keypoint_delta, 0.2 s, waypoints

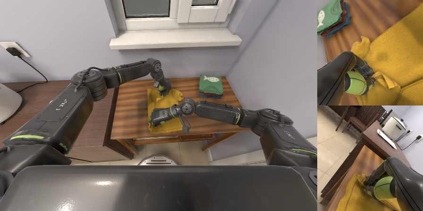R -24 573 234, -30 95 -2, -95 -30 -8, 0, tips 15 38 125, 21 50 126, 4 49 126, -13 47 121, -27 49 109. L 21 565 446, -27 96 -1, -96 -27 -8, 0, tips 16 -43 123, 21 -57 125, 4 -55 124, -12 -51 122, -27 -54 109. Base. Head 0 57. Camera 598, 0 84 54, 100 0 0

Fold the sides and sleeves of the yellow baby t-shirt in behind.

R501500500501500500501500500t502518493i499490496m500496497r500501500l500500500 L501500500500501501500501501t501492497i499507498m500502499r500500500l500500500 B500500500
